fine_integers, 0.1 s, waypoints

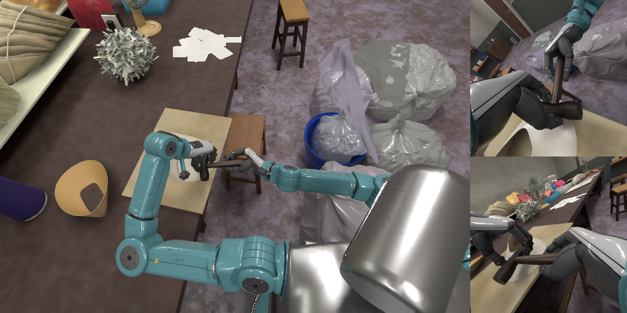R 484 379 59, -23 89 -40, 97 23 -5, 10, tips 13 32 124, 21 60 125, 4 55 123. L 469 452 75, -6 1 -100, -79 61 5, 36, tips 14 -14 124, 19 -63 124, 5 -67 126. Camera 121 248 785, 48 13 -87, 17 -98 -6
48428,37893,5924,-13171,-16069,-7990,1031,1333,3204,12375,2099,5962,12453,423,5508,12259,46876,45226,7525,13738,-27733,-579,3616,1410,-1416,12437,1942,-6331,12426,525,-6734,12554

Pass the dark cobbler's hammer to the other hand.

48389,37902,6028,-13109,-15937,-8080,0,1436,3384,12324,2120,5865,12411,425,5517,12257,46869,45173,7605,13779,-27714,-562,2195,1773,-4547,11729,1976,-4764,11866,467,-5390,12080
